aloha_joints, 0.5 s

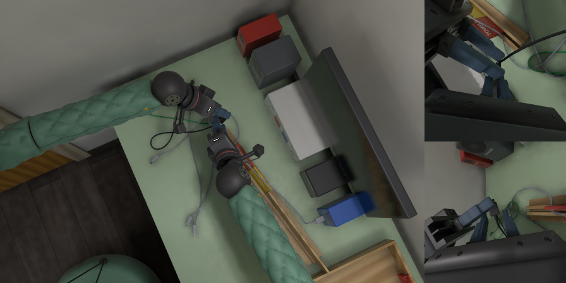R joints 47 44 -77 98 21 -27 -68, 832 -122 919, 67 48 -57, -22 -60 -77, 33. L joints 44 16 -57 75 -110 54 -155, 866 -122 922, 17 -69 -71, 25 72 -64, 9. Torso joints 912. Base. Camera 597 -188 2133, 15 5 -99, 42 -91 2
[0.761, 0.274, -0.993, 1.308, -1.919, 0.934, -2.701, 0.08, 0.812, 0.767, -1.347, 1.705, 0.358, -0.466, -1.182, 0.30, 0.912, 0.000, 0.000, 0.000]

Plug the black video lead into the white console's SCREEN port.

[0.761, 0.274, -0.993, 1.308, -1.919, 0.934, -2.701, 0.00, 0.802, 0.774, -1.350, 1.701, 0.301, -0.416, -1.221, 0.30, 0.912, 0.000, 0.000, 0.000]
